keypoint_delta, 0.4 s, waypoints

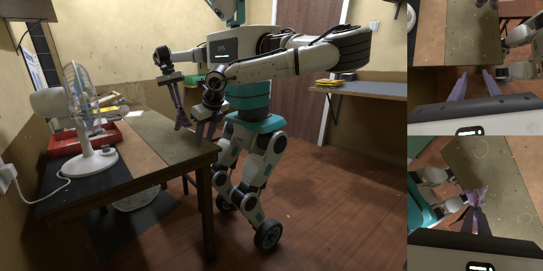R -143 229 989, 18 98 2, -98 18 10, 11. L -18 294 668, -21 90 37, 78 -7 62, 44. Base. Camera 1134, -2 38 93, 100 6 0

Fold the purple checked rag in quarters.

R502504529513495520523498507 L499500500502500500502500500 B499500500
